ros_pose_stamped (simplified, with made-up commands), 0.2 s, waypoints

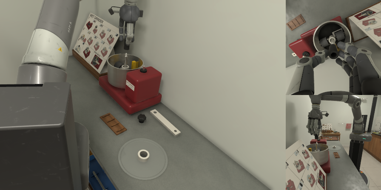R 677 -303 326, 5 0 -100, 100 0 5, 26, tips 0 -25 176, 30 21 177, 0 24 179, -30 20 177. Base. Camera -336 -137 691, 79 -23 -57, -20 -97 12
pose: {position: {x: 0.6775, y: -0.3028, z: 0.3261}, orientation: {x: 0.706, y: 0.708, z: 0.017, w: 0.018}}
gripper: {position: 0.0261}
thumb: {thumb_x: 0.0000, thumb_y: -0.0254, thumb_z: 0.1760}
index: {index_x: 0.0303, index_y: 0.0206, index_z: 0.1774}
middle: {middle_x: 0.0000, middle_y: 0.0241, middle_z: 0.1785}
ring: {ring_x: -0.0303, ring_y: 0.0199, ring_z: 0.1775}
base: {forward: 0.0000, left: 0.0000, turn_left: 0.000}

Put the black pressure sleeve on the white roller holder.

pose: {position: {x: 0.6775, y: -0.3028, z: 0.3161}, orientation: {x: 0.706, y: 0.708, z: 0.019, w: 0.020}}
gripper: {position: 0.0111}
thumb: {thumb_x: 0.0000, thumb_y: -0.0226, thumb_z: 0.1752}
index: {index_x: 0.0303, index_y: 0.0205, index_z: 0.1779}
middle: {middle_x: 0.0000, middle_y: 0.0194, middle_z: 0.1773}
ring: {ring_x: -0.0303, ring_y: 0.0198, ring_z: 0.1774}
